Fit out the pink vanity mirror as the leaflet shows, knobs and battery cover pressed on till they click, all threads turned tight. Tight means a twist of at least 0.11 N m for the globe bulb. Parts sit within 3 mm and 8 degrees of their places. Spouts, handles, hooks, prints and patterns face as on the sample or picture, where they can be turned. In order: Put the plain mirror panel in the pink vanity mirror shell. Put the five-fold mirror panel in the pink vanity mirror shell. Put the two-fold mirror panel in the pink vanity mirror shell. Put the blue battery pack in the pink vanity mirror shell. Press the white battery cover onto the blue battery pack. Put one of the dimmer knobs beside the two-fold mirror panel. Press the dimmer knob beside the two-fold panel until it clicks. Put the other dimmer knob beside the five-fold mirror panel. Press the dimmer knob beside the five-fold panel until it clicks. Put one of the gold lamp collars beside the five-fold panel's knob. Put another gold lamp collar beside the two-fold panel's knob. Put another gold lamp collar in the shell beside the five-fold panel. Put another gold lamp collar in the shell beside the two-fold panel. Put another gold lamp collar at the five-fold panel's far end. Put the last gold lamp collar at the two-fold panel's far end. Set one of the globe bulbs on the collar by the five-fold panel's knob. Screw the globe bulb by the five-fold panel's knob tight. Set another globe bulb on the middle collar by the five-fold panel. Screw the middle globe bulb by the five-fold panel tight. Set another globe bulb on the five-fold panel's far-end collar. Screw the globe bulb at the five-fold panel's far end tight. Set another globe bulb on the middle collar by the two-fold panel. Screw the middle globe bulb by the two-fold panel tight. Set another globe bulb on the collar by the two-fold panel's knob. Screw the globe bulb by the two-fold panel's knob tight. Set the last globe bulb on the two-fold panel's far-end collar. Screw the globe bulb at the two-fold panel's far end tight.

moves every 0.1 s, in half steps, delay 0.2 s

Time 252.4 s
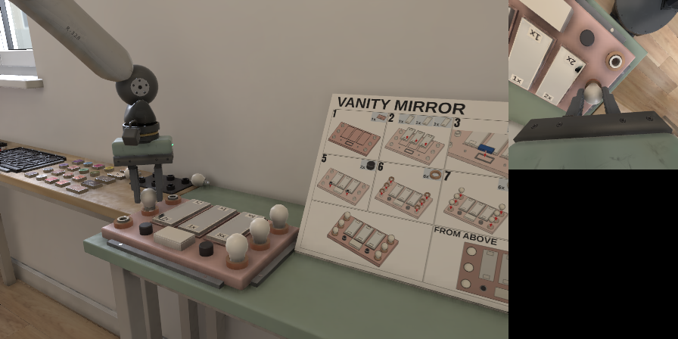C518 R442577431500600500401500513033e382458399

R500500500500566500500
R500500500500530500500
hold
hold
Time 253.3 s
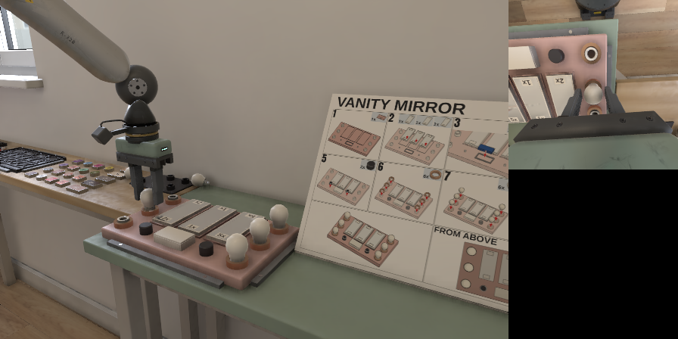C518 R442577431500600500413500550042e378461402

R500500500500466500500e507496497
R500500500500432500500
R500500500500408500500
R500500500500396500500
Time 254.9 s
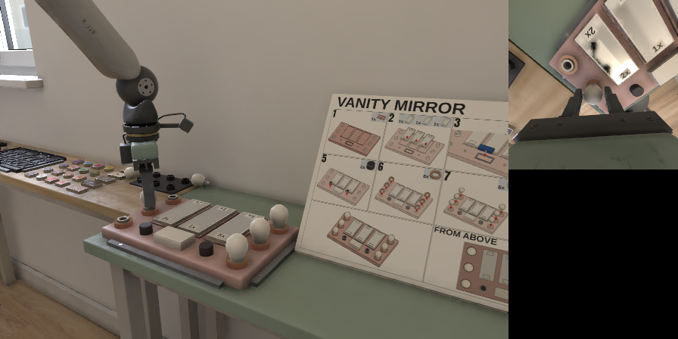C518 R442577431500600500551500414042e401452385

R500500500500392500500
R500500500500392500500
R500500502500392500500
R500500500500392500500e525502483
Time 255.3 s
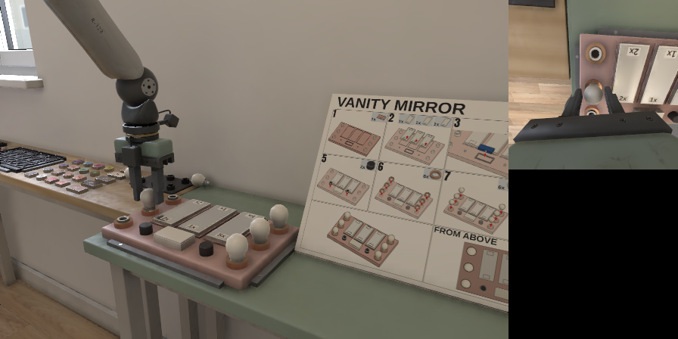C518 R442577431500600500598500480042e408451381

R500500498500390500500
R500500500500390500500
R502500500500392500500
R500500500500392500500
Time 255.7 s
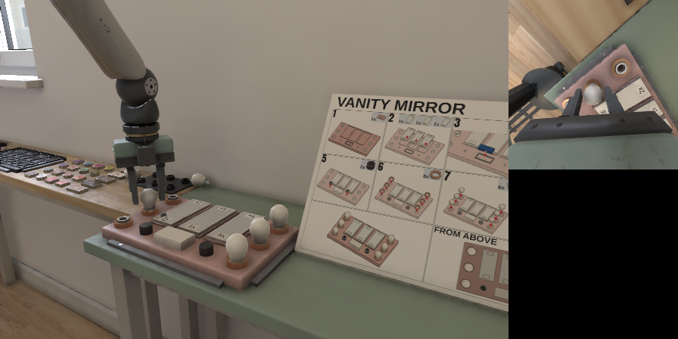C518 R442577431500600500581500559042e414452376

R498500498500392500500
R500500500500392500500
R500500500500392500500
R500500500500392500500e527508482
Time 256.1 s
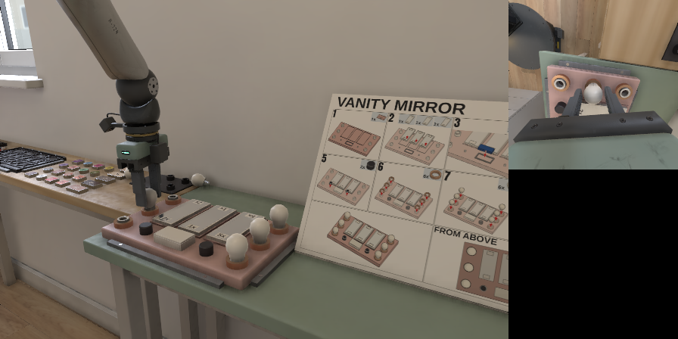C518 R442577431500600500511500599042e421453371

R500500500500392500500
R500500502500394500500
R500500500500402500500
R500500500500418500500
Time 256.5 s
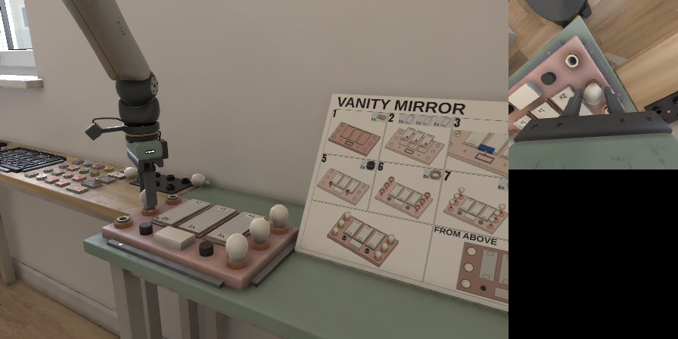C518 R442576432500600500434500575042e428456367

R500500500500452500500
hold
hold
hold
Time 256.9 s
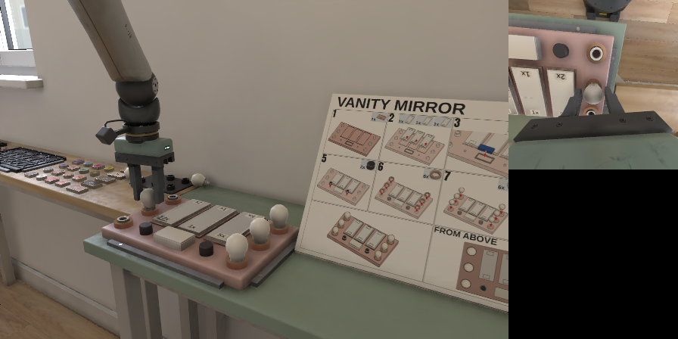C518 R442576432500600500406500535042e432457365

R500500500500500500493
hold
R500500500500500500493
hold
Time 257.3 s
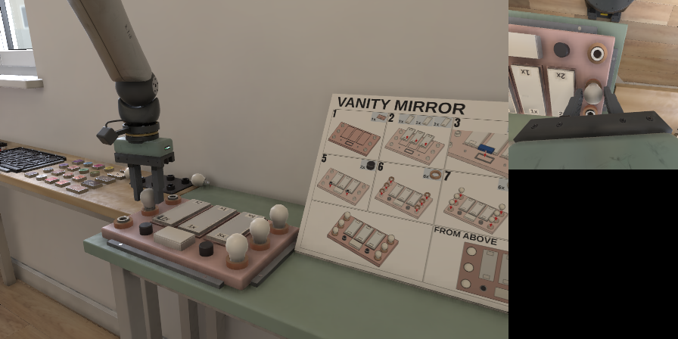C518 R442576432500600500406500535035e432457365

R500500500500506500500
R500500500500536500500
R500500500500568500493
R500502500500592502500
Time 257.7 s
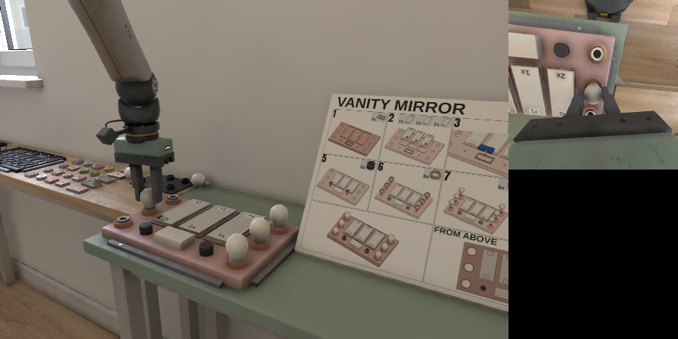C518 R442576432500600500408500540033e431457365

R500502500500604500500
R500502500500608500500e462484523
R500502500500608500500
R500502500500608500500
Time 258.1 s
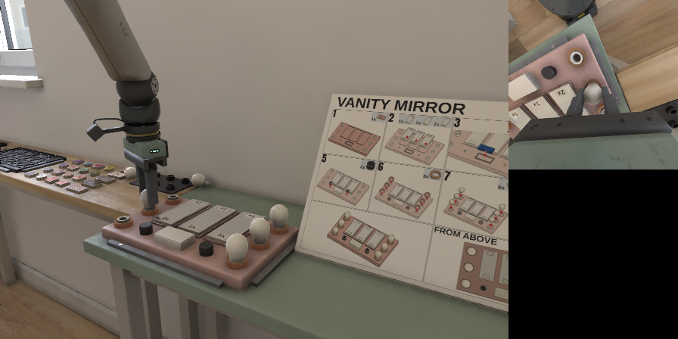C518 R442577432500600500457500590033e424454370

R500502500500608500500
R500502500500608500500
R500502500500608500500
R500502500500608500500
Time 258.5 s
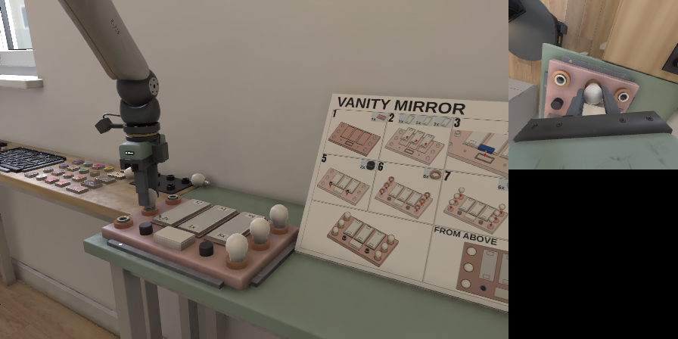C518 R442577431500600500537500593033e417452374

R500502500500608498500
R500502500500610500500e462496525
R500502500500608500500
R500502500500608500500
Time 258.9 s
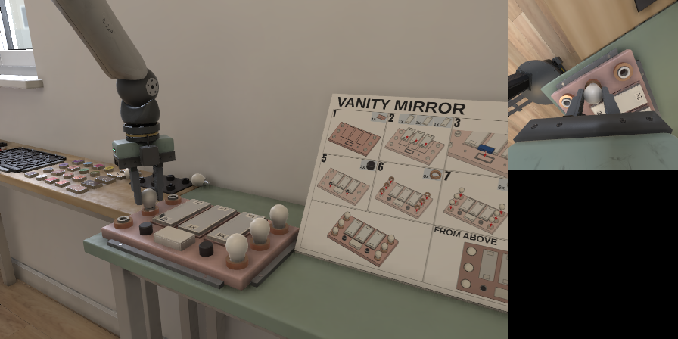C518 R442577431500600500594500535033e410451379

R500502500500608500500
R500502500498608500500
R500502500500610500500
R500502500500608500500
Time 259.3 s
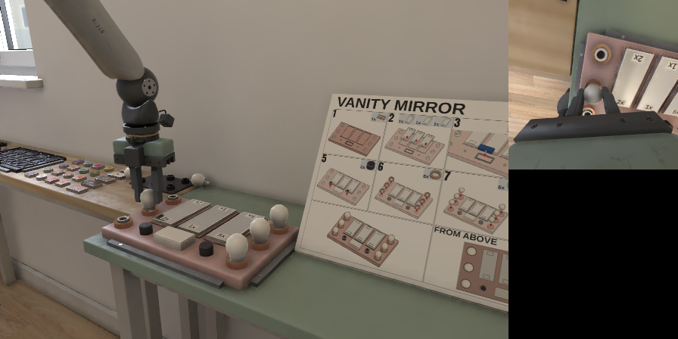C518 R442577431500600500589500455033e404452384

R500502500500608500500
R500502500500608500500
R500502500500608500500
R500502500500608500500
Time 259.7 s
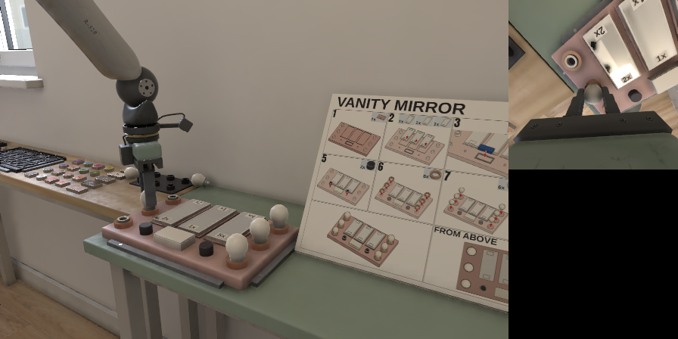C518 R442577431500600500526500404033e397452388

R500502500500610500500e464512527
R500502500500608500500
R500502500500608500500
R500502500500608500500
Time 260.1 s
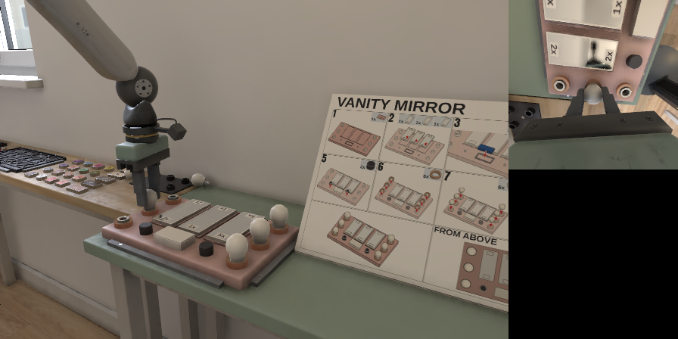C518 R442577431500600500447500415033e390455393

R500502500500608500500
R500502500500610500500
R500502500500608500500
R500502500500598500500e466524526
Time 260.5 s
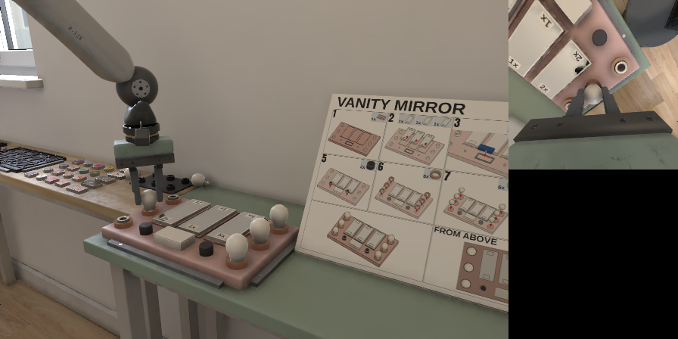C518 R442577432500600500402500482033e383458398

R500502500500582500500
R500502500500550500500
hold
hold
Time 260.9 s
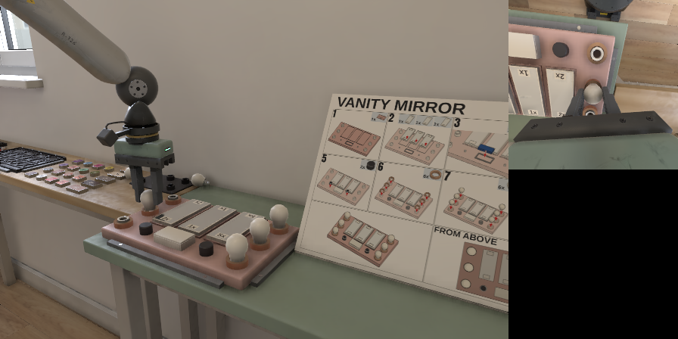C518 R442577432500600500411500545034e378462402

R500502500500504500510
hold
hold
hold
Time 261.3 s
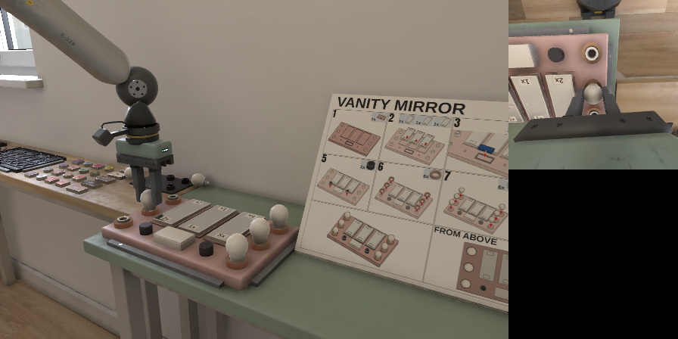C518 R442577432500600501413500549043e378462402

R500494498
R500474500
R500454502500496500500
R494456513505472495500
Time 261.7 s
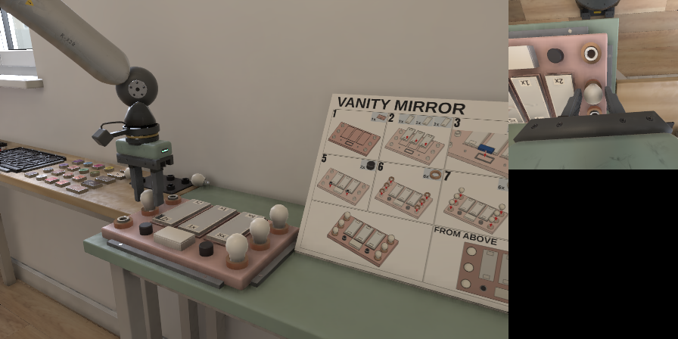C518 R442576431500600500413500550043e377461401

R490472525511446491500
R490488531514430486500
R489498533513426482500
R485502532511424479500
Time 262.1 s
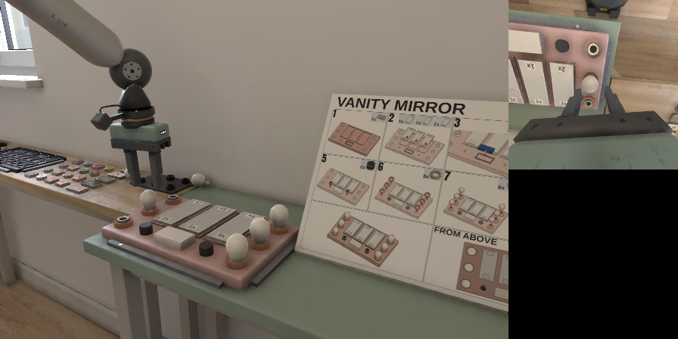C518 R441568435504600507403502524043e377454394

R487504533511424477500
R489502535510426475500
R487502535508426473500
R487502533506428471500
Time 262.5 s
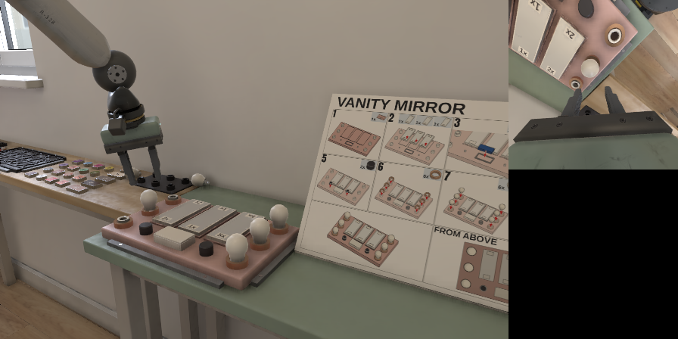C518 R438569443513597520407519468043e380449388

R487500535505428466500
R482502542501428464500
R479504552501430462500
R470506567500432460500
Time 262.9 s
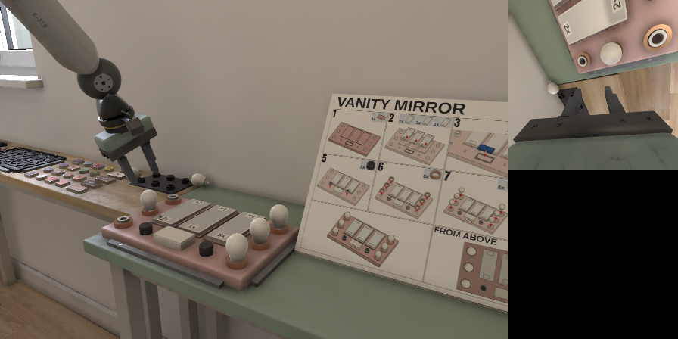C518 R435569450521592533445539426043e385447385

R465506578498434457500
R454508595498436457500
R449510606496440457500
R446510614496444455500
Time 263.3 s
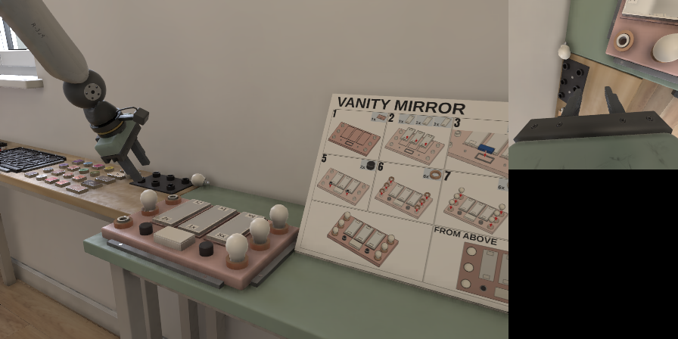C518 R428570466528584545503546412043e382452391

R444510613496448455500
R449508604494454457500
R453508592493460461500
R466504570496470469500
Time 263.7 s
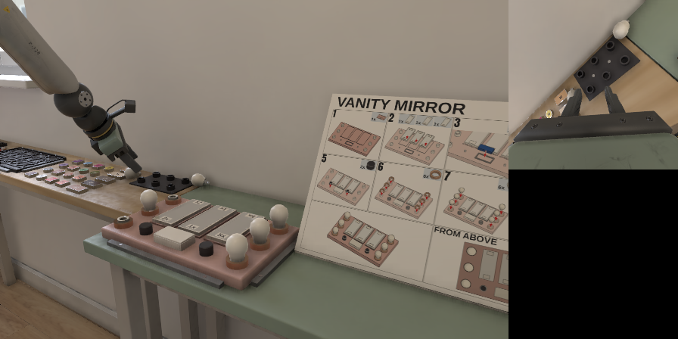C518 R415573493535575556557530424043e364465404

R479504548497480479500
R488504525499490490500
R497506508
R500506500
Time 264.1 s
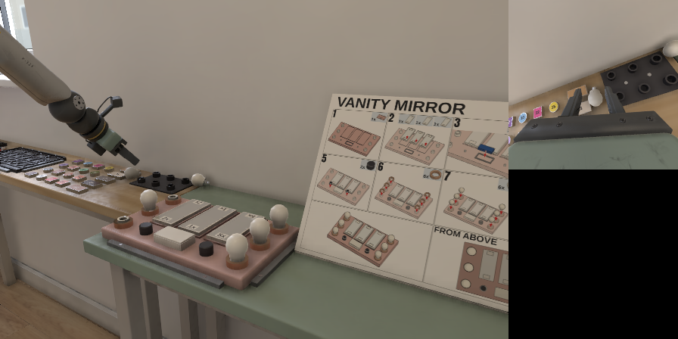C518 R410574504537571560573518434043e356473409

hold
hold
hold
R500518500
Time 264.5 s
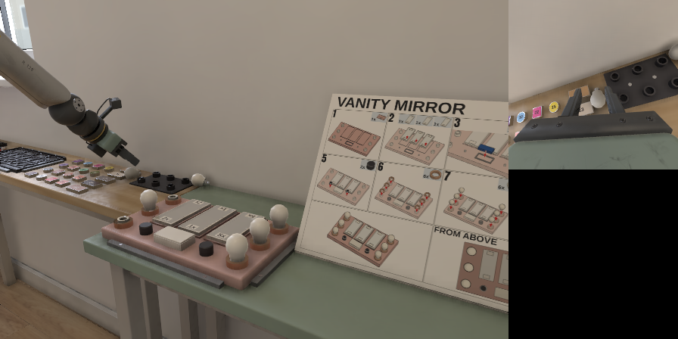C518 R410575505537570561573518434043e356473409

R502536500
R502540500
R502532500
R500526500
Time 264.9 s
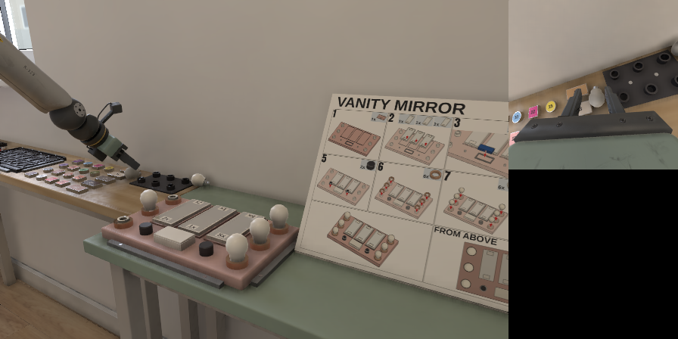C518 R410580505537570561573518434043e356477412

R500518500
R500508498
hold
hold
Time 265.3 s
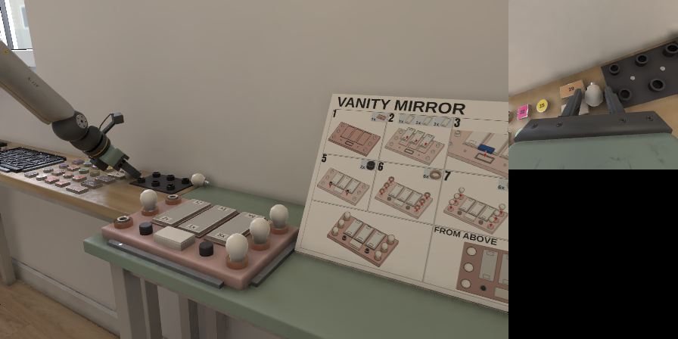C518 R410585505537570561573518434043e356480413

R500502500500500500494
hold
R500500500500500500494
hold
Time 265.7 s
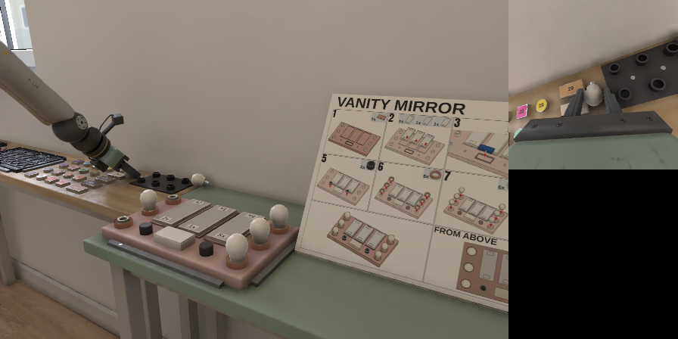C518 R410585505537570561573518434037e356480414

R500500500500500500494
hold
R500488500
R500464500
R501444490493496495500
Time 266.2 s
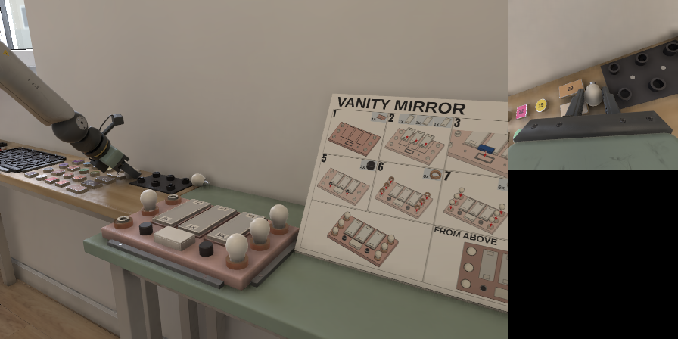C518 R410585505537570561573518434034e356479413

R508432471484488488500
R515440448473476478500
R521468424462464470500
R524490413454456465500
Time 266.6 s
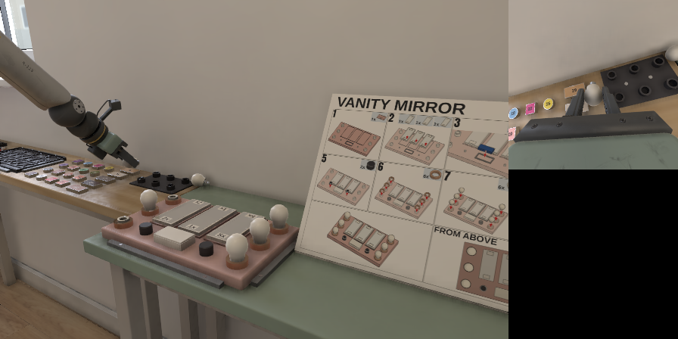C518 R411572500538572558579508439034e356468406

R527498409450454465500
R525500407450454469500
R525500407450452471500
R527500407447450472500
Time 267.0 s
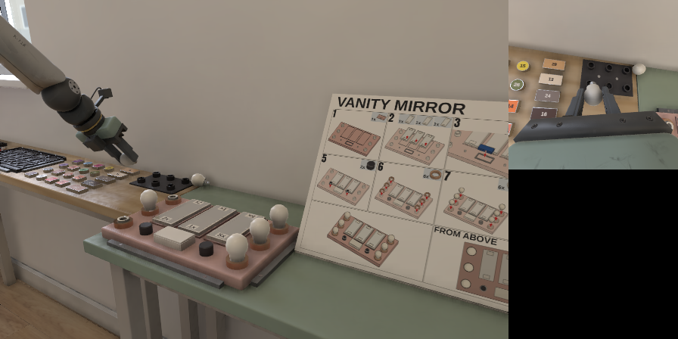C518 R416570481540580544591470472034e359459398

R525500407447450476500
R525498407448450481500
R525496407448448483500
R525496407448448485500
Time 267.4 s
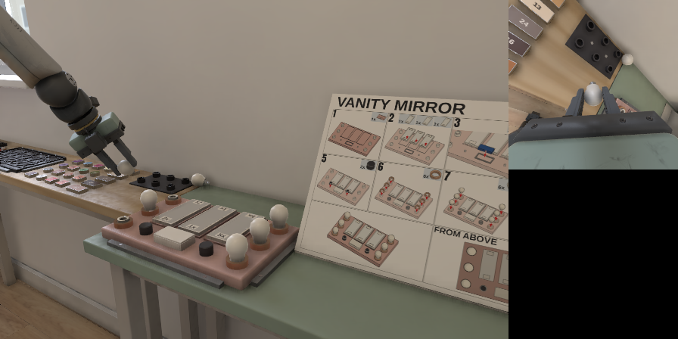C518 R422569460543586527584451523034e365452391

R525498407447448487500
R525498407447446490500
R525496409447446492500e528480472
R522496412450450495500e522484475
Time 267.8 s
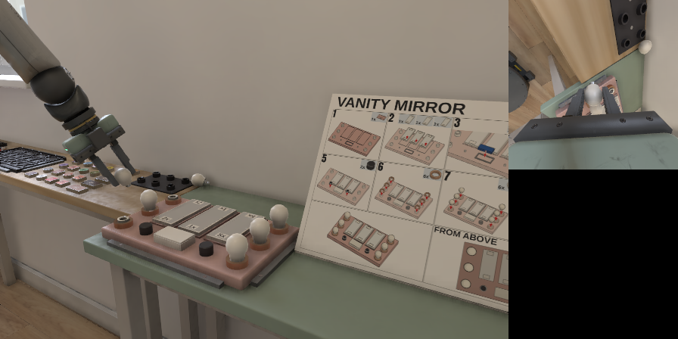C518 R427569439545589510559462571034e373446383

R519498422454456500500e521488479
R517504438464466501500
R512514459476478501500
R505518478488488500500
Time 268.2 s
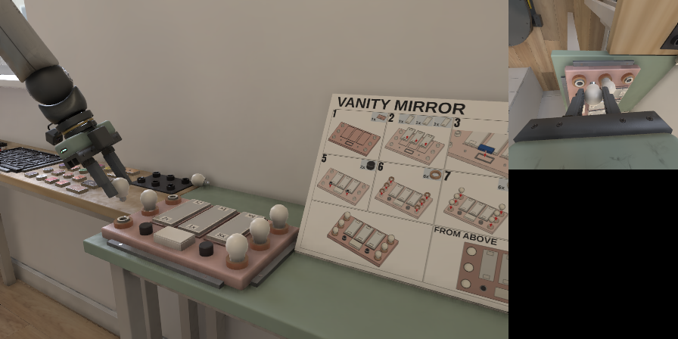C518 R432568421546588494528492596034e378443379

R503516492
R500510498498498500500
hold
hold
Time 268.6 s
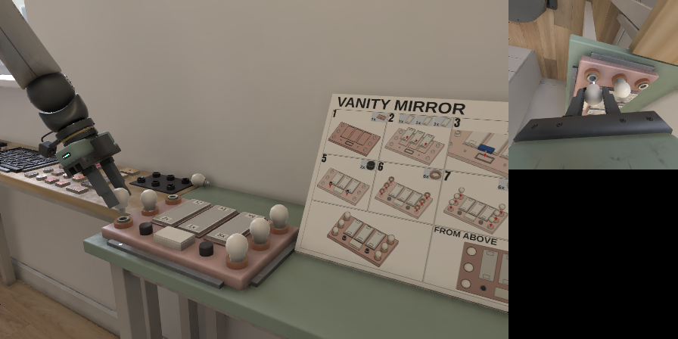C518 R433572417547588491520500598034e378444381

hold
R500508500502502502500
R500516500503500507500
R502520498
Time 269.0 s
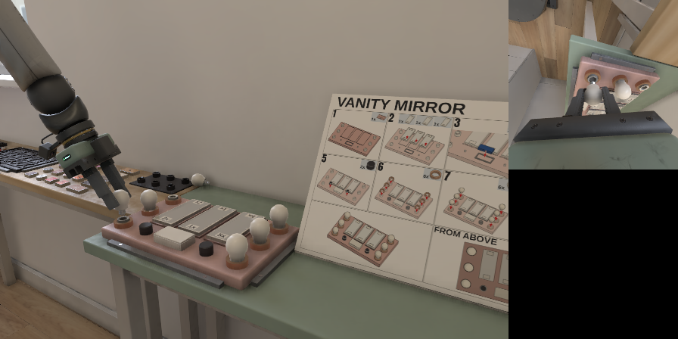C518 R433572417546588491520500598034e378445382

R500518498
R500510500
hold
R500502500
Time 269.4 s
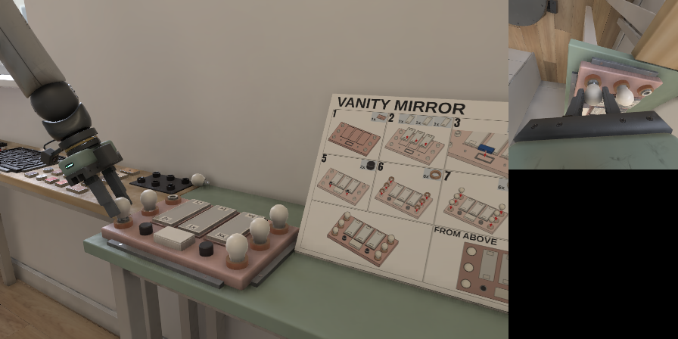C518 R433576417545589491519500598034e379446384

hold
R500502500500500500510
R500502500500502500509
hold
R500500500500500500500
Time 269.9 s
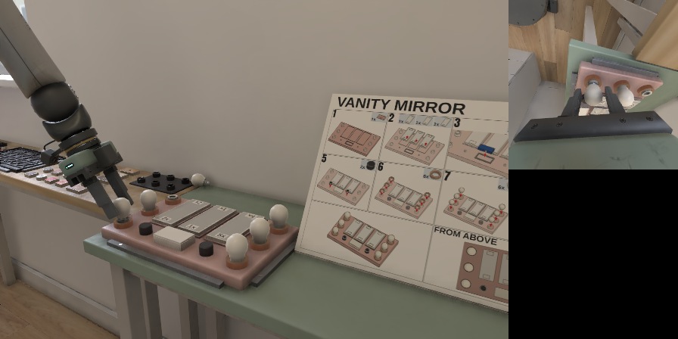C518 R433576417545589491520500598042e379446384

R500500500500496502500
R500500500496484516500
R500500500490466527500
R502500500485442532500
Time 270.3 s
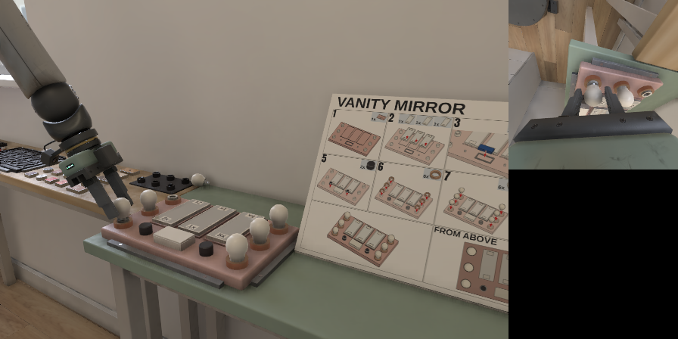C518 R433576417541591492514502599042e383446382

R498500502481420536500
R500498500483410534500
R500498500489408533500
R500500500495408534500
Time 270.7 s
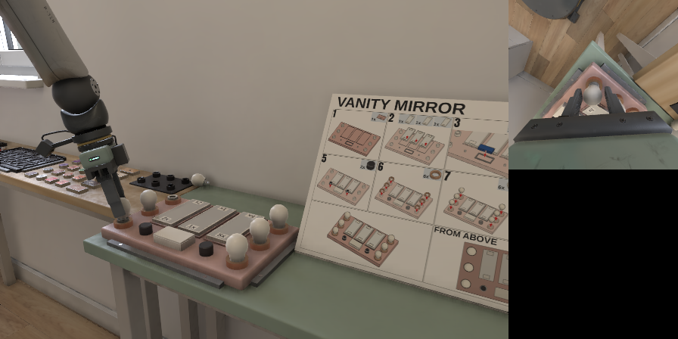C518 R433576417517598497451511587042e400444373

R500500500498410530500
R500500500499428518500
R500500500501450508500e542512476
R500500500500474502500
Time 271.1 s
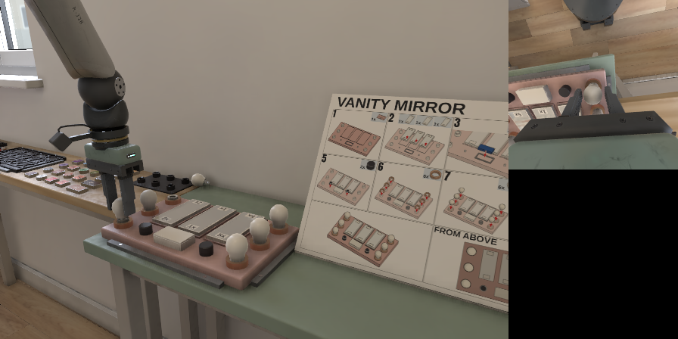C518 R433576417501600500412501548042e415446363

R502500498500492500500
hold
hold
R500500500500500500494
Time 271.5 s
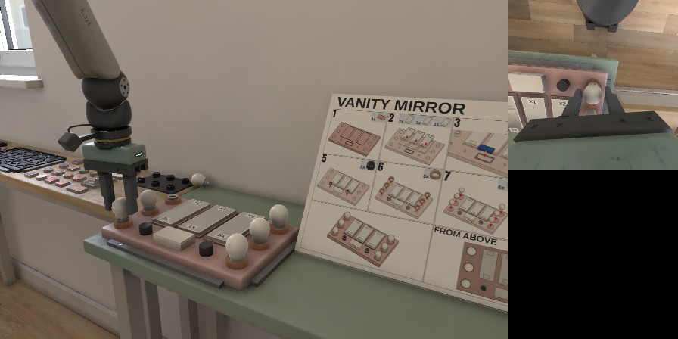C518 R433576417500600500407500537042e418447362

hold
R500500500500500500494
hold
R500500500500506500494e505502497
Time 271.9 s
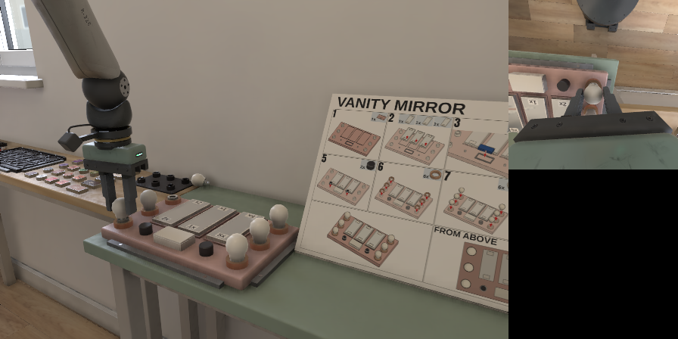C518 R433576417500600500407500537034e418447362

R500502500500534500500e507502497
R500502500500566500500
R500502500500590500500
R500502500500604500500
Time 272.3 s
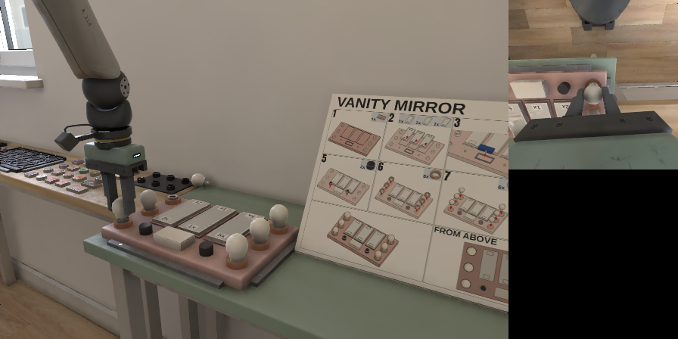C518 R433576417500600500420500560033e418447362

R500502500500608500500
R500502500500608500500
R500502500500608500500
R500502500500608500500
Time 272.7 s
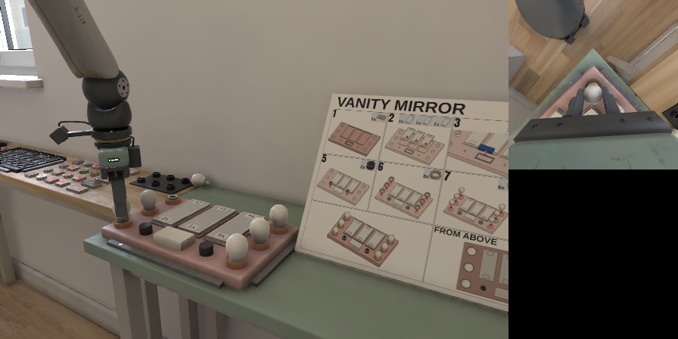C518 R433576417500600500488500599033e412445366

R500502500500610500500
R500502500500610500500
R500502500500608500500
R500502500500608500500e469500522
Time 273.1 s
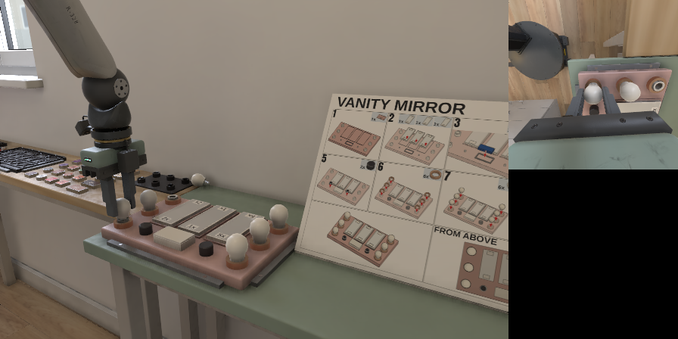C518 R433576417500600500565500576033e407445369

R500502500500608500500
R500502500500608500500
R500502500500608500500
R500502500500610500500
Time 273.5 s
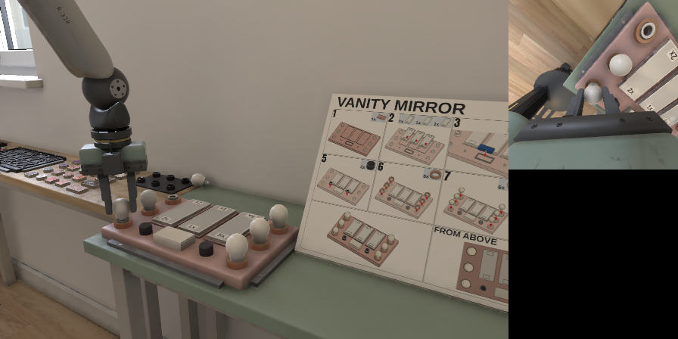C518 R433576417500600500600500504033e401445374

R500502500500610500500
R500502500500608500500
R500502500500608500500
R500502500500608500500e468506524
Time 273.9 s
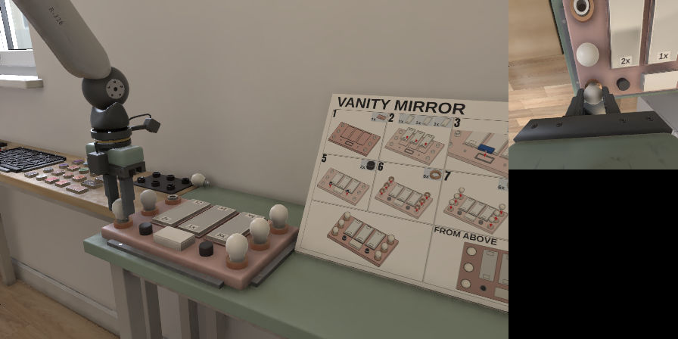C518 R433576417500600500570500428033e395445377

R500502500500608500500
R500502500500608500500
R500502500500610500500
R500502500500608500500
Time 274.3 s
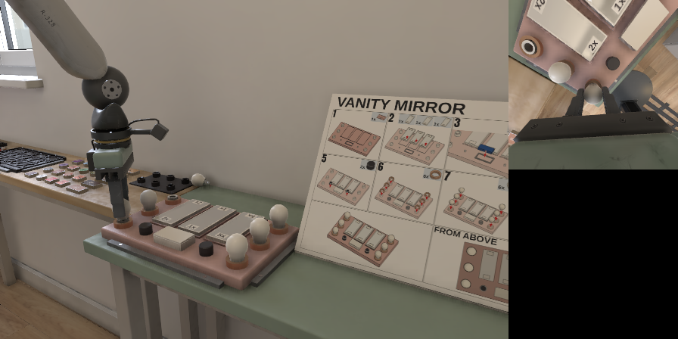C518 R433576417500600500495500400033e389446382

R500502500500608500500
R500502500500608500500e466514527
R500502500500608500500
R500502500500610500500
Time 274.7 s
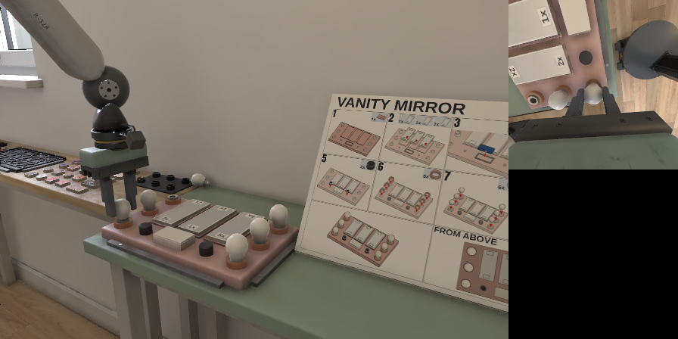C518 R433576417500600500423500437033e382449387

R500502500500608500500
R500502500500606500500
R500502500500598500500e464524529
R500502500500580500500
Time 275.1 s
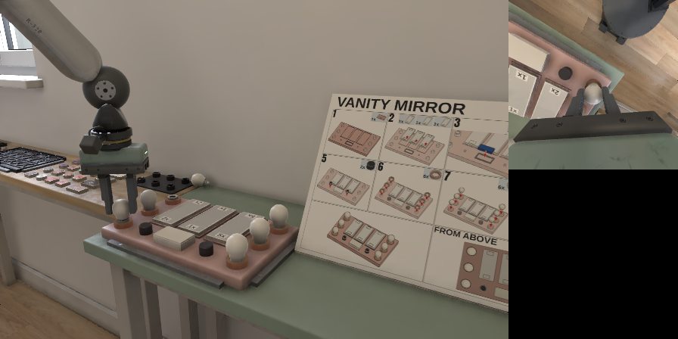C518 R433576417500600500401500514033e375452393

R500502500498546500500
hold
R500502500500502500500
hold
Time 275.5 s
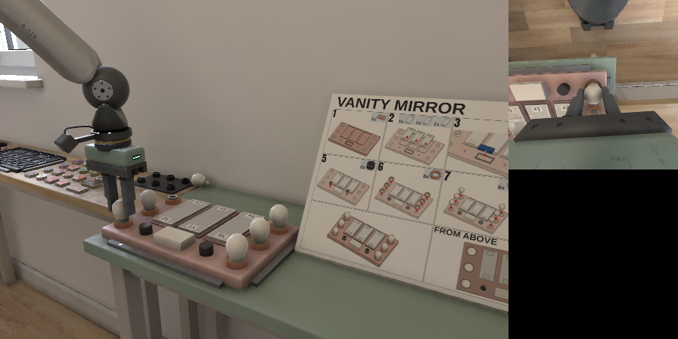C518 R433576417500600500413500550033e371456396

R500502500500500500510
R500502500500500500509
hold
hold
